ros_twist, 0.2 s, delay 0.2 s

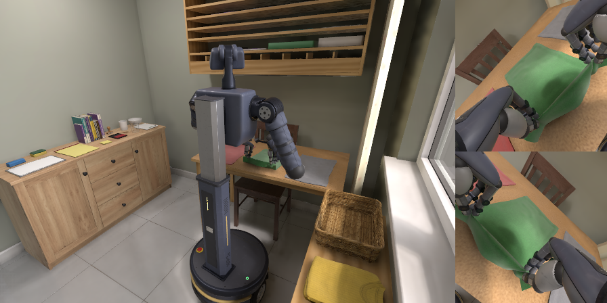R 393 -93 106, -5 1 -100, 97 22 -5, 2, tips 15 34 125, 19 52 126, 4 51 127, -13 47 122, -28 49 109. L 393 87 106, -6 0 -100, -97 22 6, 0, tips 15 -37 125, 21 -51 126, 4 -51 126, -13 -47 122, -28 -49 110. Base. Camera -924 -710 788, 74 55 -39, 59 -81 -3

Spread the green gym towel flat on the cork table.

right_twist: {linear: {x: -0.044, y: -0.022, z: -0.012}, angular: {x: 0.01, y: -0.45, z: 0.15}}
right_gripper: {position: 0.000}
right_thumb: {thumb_x: 0.000, thumb_y: 0.000, thumb_z: 0.000}
right_index: {index_x: 0.000, index_y: 0.000, index_z: 0.000}
right_middle: {middle_x: 0.000, middle_y: 0.000, middle_z: 0.000}
right_ring: {ring_x: 0.000, ring_y: 0.000, ring_z: 0.000}
right_little: {little_x: 0.000, little_y: 0.000, little_z: 0.000}
left_twist: {linear: {x: -0.067, y: -0.021, z: -0.012}, angular: {x: 0.02, y: -0.38, z: 0.15}}
left_gripper: {position: 0.000}
left_thumb: {thumb_x: 0.000, thumb_y: 0.000, thumb_z: 0.000}
left_index: {index_x: 0.000, index_y: 0.000, index_z: 0.000}
left_middle: {middle_x: 0.000, middle_y: 0.000, middle_z: 0.000}
left_ring: {ring_x: 0.000, ring_y: 0.000, ring_z: 0.000}
left_little: {little_x: 0.000, little_y: 0.000, little_z: 0.000}
cmd_vel: {linear: {x: 0.000, y: 0.000}, angular: {z: 0.00}}
